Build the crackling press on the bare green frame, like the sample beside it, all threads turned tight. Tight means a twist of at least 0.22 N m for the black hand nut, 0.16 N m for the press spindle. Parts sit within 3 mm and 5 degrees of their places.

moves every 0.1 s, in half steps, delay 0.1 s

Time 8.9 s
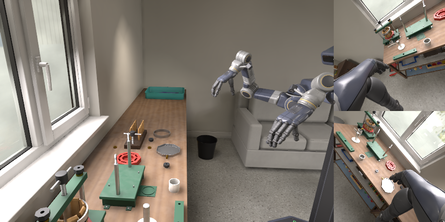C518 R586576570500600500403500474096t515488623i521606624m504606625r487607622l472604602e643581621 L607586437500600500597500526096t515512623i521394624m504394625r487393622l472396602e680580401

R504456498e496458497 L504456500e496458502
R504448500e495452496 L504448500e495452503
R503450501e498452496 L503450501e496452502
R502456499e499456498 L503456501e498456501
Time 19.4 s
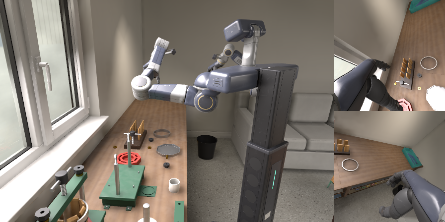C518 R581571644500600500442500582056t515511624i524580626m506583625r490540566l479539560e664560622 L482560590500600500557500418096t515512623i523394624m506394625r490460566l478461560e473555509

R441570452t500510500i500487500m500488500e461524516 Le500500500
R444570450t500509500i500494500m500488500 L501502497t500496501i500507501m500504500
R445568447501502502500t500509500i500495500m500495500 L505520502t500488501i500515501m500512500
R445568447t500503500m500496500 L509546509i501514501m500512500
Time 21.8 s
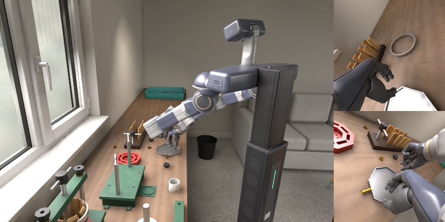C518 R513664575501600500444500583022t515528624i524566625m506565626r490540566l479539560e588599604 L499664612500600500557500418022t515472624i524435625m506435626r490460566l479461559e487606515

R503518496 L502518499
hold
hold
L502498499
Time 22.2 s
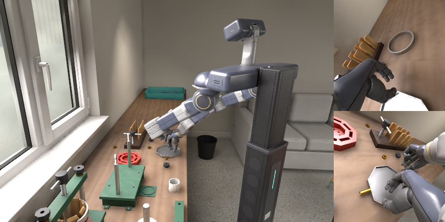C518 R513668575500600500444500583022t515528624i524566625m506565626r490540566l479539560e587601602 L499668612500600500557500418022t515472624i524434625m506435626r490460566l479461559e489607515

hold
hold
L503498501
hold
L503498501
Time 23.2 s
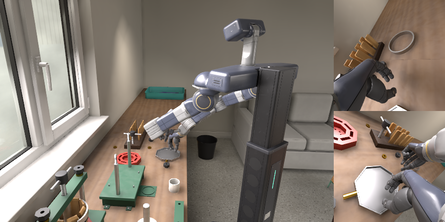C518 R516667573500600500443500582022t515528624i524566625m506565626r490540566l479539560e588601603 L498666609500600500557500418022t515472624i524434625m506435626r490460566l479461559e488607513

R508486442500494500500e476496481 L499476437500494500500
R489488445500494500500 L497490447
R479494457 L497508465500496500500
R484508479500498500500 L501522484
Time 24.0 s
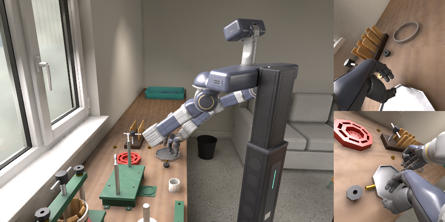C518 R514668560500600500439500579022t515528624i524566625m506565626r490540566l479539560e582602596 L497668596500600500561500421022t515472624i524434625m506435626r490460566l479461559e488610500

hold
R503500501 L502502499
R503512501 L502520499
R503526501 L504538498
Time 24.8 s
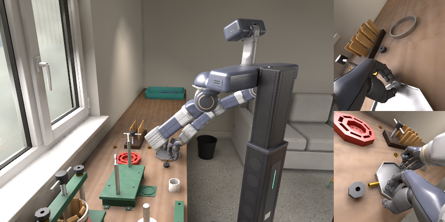C518 R514676560500600500439499579022t515528624i524566625m506565626r490540566l479539560e583605594 L497677596500600501561500421022t515472624i524434625m506435626r490460566l479461559e491614499

R503508501
R503502501
Rt500504500i500497500m500495500 Lt500497500i500503500m500505499
Lt500496500m500506499
Rt500504500i500496500m500495500 Li500504500
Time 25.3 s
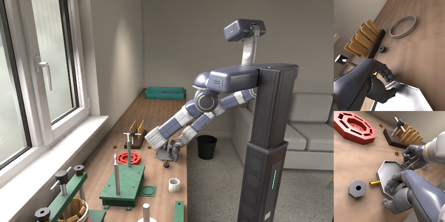C518 R514677560500600500439499579021t515529624i524565625m506564625r490540566l479539560e583605594 L498677596500600500561500421021t515472624i524435625m506436626r490460566l479461559e491614499

Rt500504500i500496500m500495500 Lt500495500i500504500m500504500
Rt500504500i500496500m500495500 Li500504500m500504500
Rt500504500i500496500m500495500 Lt501495500i500504500m500504500
Rt500504500i500496500m500495500 Lt501494499i500504500m500504500
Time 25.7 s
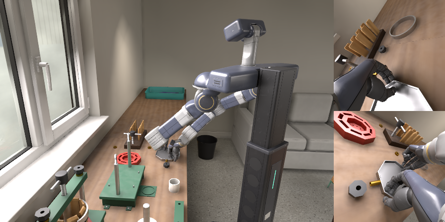C518 R514677560500600500439499579008t515535624i524559625m506557625r490540566l479539560e583605594 L498677596500600500561500421012t514468625i524441625m506443625r490460566l479461559e491614499

Rt500504500i500496500m500501500 Lt501494499i500504500m500499500
Rt500504500i500496500 Lt500494500i500504500m500499500
Rt500504500i500496500m500502500 Li500504500
Rt499500500i500498500 Lt500495500i500499500
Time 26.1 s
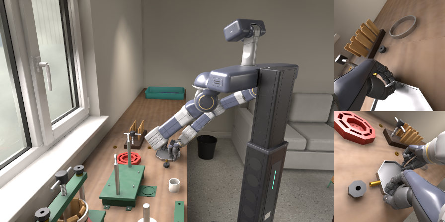C518 R514677560500600500439499579002t515539625i524555625m506557625r490540566l479539560e583605594 L498677596500600500561500421005t515464625i524444626m506443625r490460566l479461559e491614499

Rt501511496i499495498m500494498r500500499l500500499 Lt500493499
Rt502523489i497490495m499488494r500500497l500500497 Lt501488496i498507498m500505498r500500499l500500499
Rt504531484i496485493m499485492l501500497 Lt503477490i497513495m499510495r500500497l500500497
R502500499t504529485r500500497 Lt504470484i496518492m499514492
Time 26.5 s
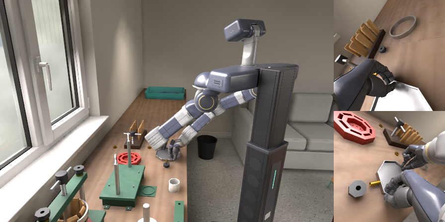C518 R514677560500600500439500579000t515541624i524555625m506555625r490540565l478539558e583605594 L498677596500600500561500421001t515460625i524444626m506444625r490460566l479461559e491614499

R502494499i497485493r500500497l501501498 L502496499m499513493r500500497l501499497
R502488499r500500497l501500498 L502488499r500500497l501499498
R502478499r500500497l500500498 L502478499r500500497l501499498e491488505
R503470501r500500497l500500498 L502470499r500500497l500500498
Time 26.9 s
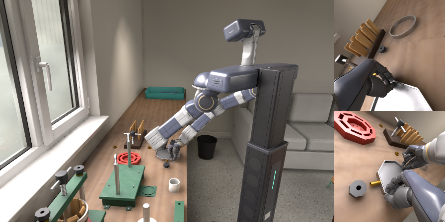C518 R514676560500600500439500579000t515542623i522554625m506555625r490540561l479540555e583605594 L498676596500600500561500421000t514458624i522445625m505445624r490460562l479460556e490614499

R503466501 L502464499
R503466501r500501498l500501498 L502464499i498517493r500499497l500500498
R502478499 L502478499498500501500
L502492499
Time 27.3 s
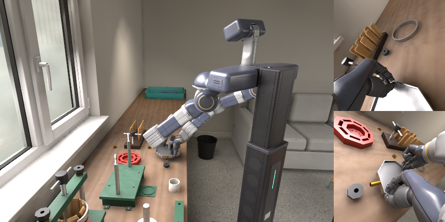C518 R514670560500600500439500579000t514542623i522554625m506555625r490540559l479540553e583603596 L497670596500600501561500421000t514458623i522445625m505445624r490460559l479460553e488611499

Rr499501499l500501499 Lr500499498l500499499
hold
R502494499 L504494498
R502486499r500501499 L504484498i497518492r499499499l500499499
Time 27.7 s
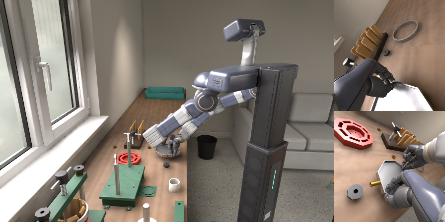C518 R514669560500600500439500579000t514542623i522554625m506555625r490541557l478541552e582602596 L497669596500600500561500421000t514458624i522445626m505445624r490458556l478459552e488611500

R503476501 L502476499
R503474501 L502474499
R503478501 L504478500t504472486i502519492r500499500
L504486500
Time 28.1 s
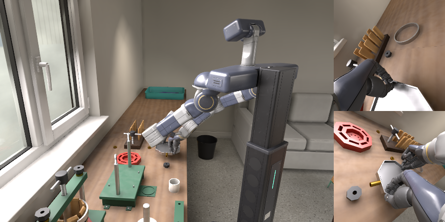C518 R514664560500600500439500579000t514542623i522554625m506555625r490542556l478542551e582601597 L497665596500600500561500421000t514458623i519445626m505445624r490457556l478458551e487610500

hold
Lt501472486i497517492
R504496498
Re496492502
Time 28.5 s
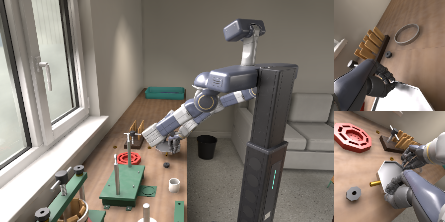C518 R514664560500600500439500579000t515542623i522554625m506554624r490542556l478542551e582601597 L497664596500600500561500421000t516458624i523446626m505446624r490457556l478458551e487610500

hold
hold
B500500501
B500500510
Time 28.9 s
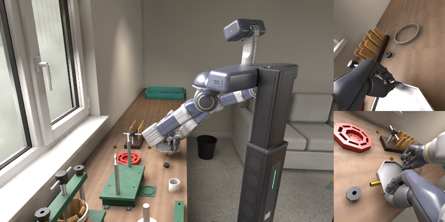C518 R514664560500600500439500579000t515542623i522554625m506555624r490542556l478542551e582600597 L497664596500600500561500421000t515459624i522446626m505446624r490457556l478458551e487610500

B499500526
Rt504528486r500501499 B499500542
Lt500472485m500511494 B499500554
B499500561
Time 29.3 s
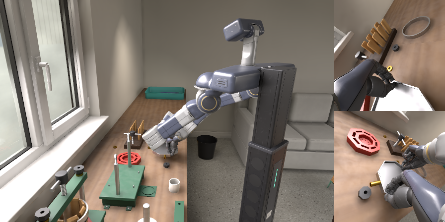C518 R509664549500600500430500571000t514542623i522554625m506555624r490543556l478542551e572600594 L488664583500600500570500429000t515458624i522446626m505446624r490457556l478458551e489610486

B498500561
B499500555
B499500545
B499500530
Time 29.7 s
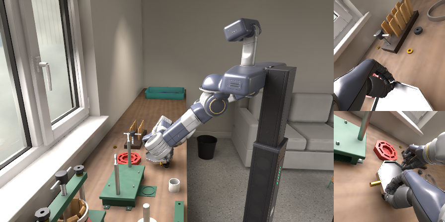C518 R503664532500600500419500558000t514542623i521554625m506555624r490543556l478542551e558600587 L477664562500600500581500442000t515459624i522446626m504446624r490457556l478458551e495610467

R502498504
Lt499472486m501511495
hold
hold
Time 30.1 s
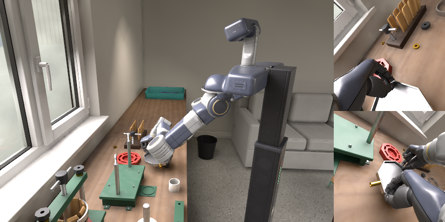C518 R503664530500600500417500556000t514542623i521554625m506554624r490543556l478542551e556600586 L476664560500600500582500443000t514458624i522446626m505446624r490457556l478458551e496610465

hold
hold
R503472501 L504472500
R503448501 L503448501
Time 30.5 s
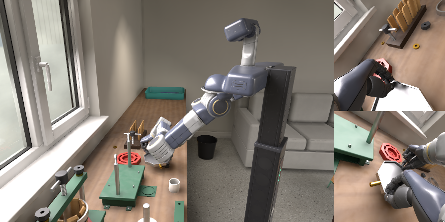C518 R503664530500600500417500556000t514542624i521554625m506554624r490543556l478542551e556600586 L476664559500600500582500443000t514459624i522446626m505446624r490457556l478458551e496610465

R503432501 L502432499
R502426499500498500500e486468507 L500426496500498500500e479472502
R500424496500490500500e486462512 L490422485500490500500e479468500
R498424492500482500500e489462513 L480422474500482500500e482472496
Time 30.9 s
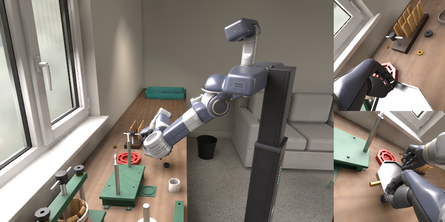C518 R503649530500600500416500555000t514542624i521554625m506554624r490543556l478542551e554595588 L476649559500600500583500445000t514459624i522446626m505446624r490457556l478458551e493605465

R493426488500478500500e488462511 L475424466500478500500e485472492
R492426484500478500500e488462507 L472426460500478500500e485472490
R489426479500478500500e488462502 L470428457500478500500t498472486i498517492e488472486
R487430475500478500500t503527486e487462498 L470428452500478500500e490470485
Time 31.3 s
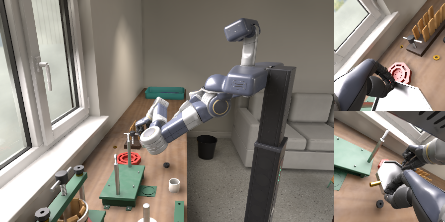C518 R500633527500600500409500541000t514542623i521554625m506554624r490543556l478542551e552587590 L469633551500600500591500459000t514459624i522446626m505446624r490457556l478458551e489599463

R484432474500478500500e487462493 L468430449498478501500e489470483
R482432474500478500500e486464491 L468432447498480501500i495514493e492472480
R479432473498480501500e487464489 L465434446500480500500e493470479
R478434471498480501500e488464486 L464434444499478498500e493468474
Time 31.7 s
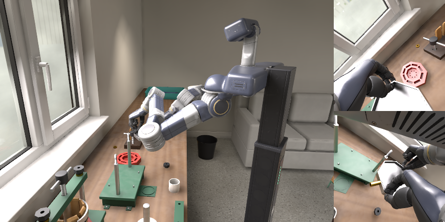C518 R496618521500600501403500524000t514542623i521554625m506554624r490543556l478542551e548578588 L461618539500600500597500475000t514459624i523446625m505446624r490457556l478458551e487593459

R477436469500478500500e488466481 L465436442499478498500i498518492e495466478
R474438468500478500500e489468479 L464436440498478501500e496468475
R472440468498478501500e490468476 L463438438498478501500i500519491e497468477
R470440468498478501500 L463440438500478500500t502473487i502521490e500470478
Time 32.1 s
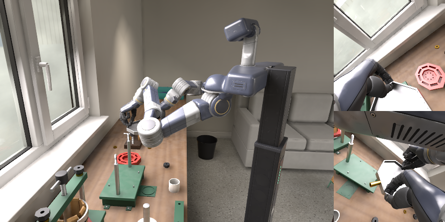C518 R489605514500600500400500508000t514541623i521554625m506554624r490543556l478542551e546571584 L452604526500600500600500492000t511459623i517446625m505446625r490457556l478458551e486586453

R467442468501478502500 L460442437500478500500e500466475
R463448465501478502500 L457446436498480501500i499519491e502456470
R456456464498480501500 L454454434498480501500t501472486i498517492e505448466
R452468464498480501500 L449468434500478500500e507464471
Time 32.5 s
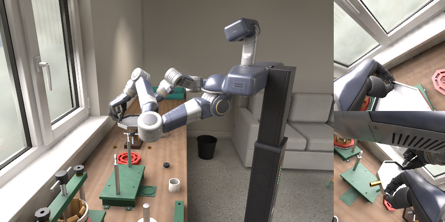C518 R481593506500600500400500490000t514542623i521554625m506554624r490543556l478542551e543564577 L441593512500600500600500509000t512459624i523447625m505447624r490457556l478458551e486578447

R454500472500480500500 L453498441500478500500i496515493e509494479
R460528480501480502500 L460528449498480501500e510514485
R471554488499478503500 L473554458498480501500e513528486
R482566496498478501500 L485566467501480502500t501472486i497517492e516538487
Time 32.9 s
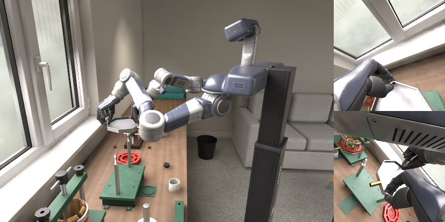C518 R470595500500600501403500474000t514541623i521554625m506554624r490543556l478542551e542563568 L431595499501600500597499526000t512459624i522446625m505446624r490457556l478458551e488575442

R493570499498478501500 L496570471501480502500e517540489
R497570499499478503500 L503570471498478501500e518542491
R500570500500480500500 L507572469498478501500e519542492
R501570502500480500500 L507572471500480500500e520542494
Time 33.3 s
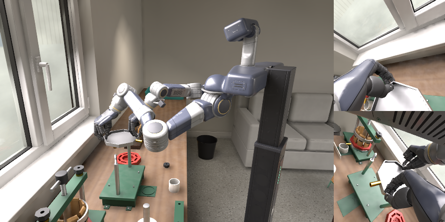C518 R468612499500600500409500458000t514541623i521554625m506554624r490543556l478542551e543572569 L429611492500600500591500542000t512459624i522446625m505446625r490457556l478458551e492583439

R501570502500478500500 L510570472500480500500e521540493
R501572502500478500500 L513570473500478500500e520538496
R503570501498480501500 L514570475500478500500t502472486e520538499
R503568501498482501500 L513570477500482500500e521536500
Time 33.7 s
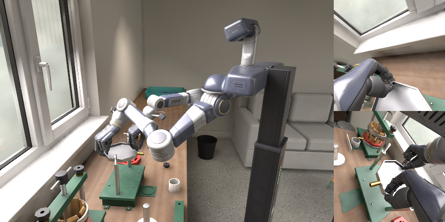C518 R467631500500600500418500442000t514541623i521554625m506554624r490543556l478542551e545583569 L430630485500600500581500558000t512459624i522446625m505446624r490457556l478458551e498594438

R503568501501488502500 L510570488500490500500e520534503
R504570500i499486494m499486492 L507570496e521540509
R504570500 L504568500
R503564501i499487494m501487493 L504564503
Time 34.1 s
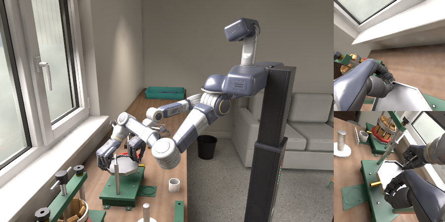C518 R467647500500600501422500438000t514541624i523553625m501554624r490543556l478542551e547590566 L431647483500600500578499562000t512459624i522446625m505446624r490457556l478458551e503603439

R504552503i498489495m504490495 L504552503
R505536502 L504538500
R504518500i497490496m501487493 L504516500t503472487
L503500501
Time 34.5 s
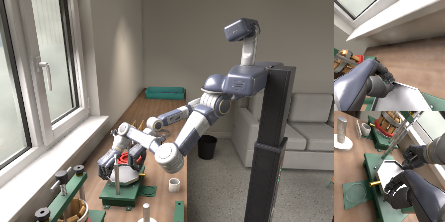C518 R467656500500600501422500438000t515541623i524554625m505555625r490543556l478542551e548594564 L431656483501600500579499562000t512459624i522446625m505446624r490457556l478458551e505607440

Rt501527487i497488495m499485492
Rm496484491
hold
Rt503528486m500487493
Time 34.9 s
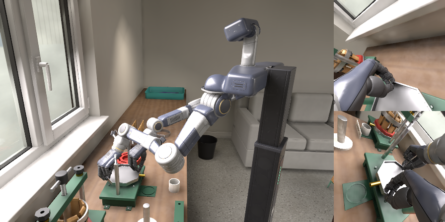C518 R467657500500600501422500438000t514541624i524554625m506554624r490543556l478542551e548594564 L431656483500600500579500562000t512459624i522446625m505446624r490457556l478458551e505607440

R505494502m498486492 L504494500
hold
Rm500487492
Rm496484490
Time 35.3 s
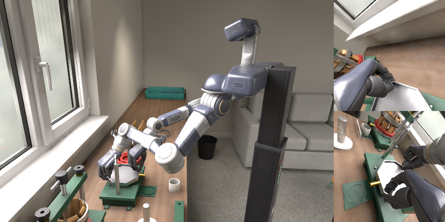C518 R467656500500600501422500438000t515541624i524554625m509554624r490543556l478542551e548594564 L431656483500600500579500562000t512459624i522446625m505446624r490457556l478458551e505607440

Lt504472486
Ri497489495m497485491
R506498499497500499500t503528486m499487493 L504498500
R508502498495500498500 L507500496495500498500
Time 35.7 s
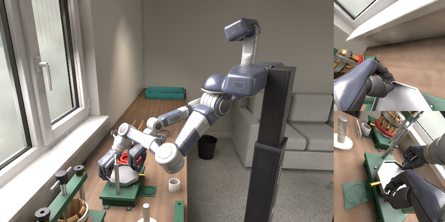C518 R467656500500600500422500438000t514541624i523553625m504554624r490543556l478542551e548594564 L431656483500600500579500562000t513459624i522446625m505446624r490457556l478458551e505607440

R508504498496500497500t504528486i498488495m502489494 L509502495
R506502499m504491495 L506502499
R504506500m503489495 L504508500
R504516500i497489495m500487493 L503516501e497500504
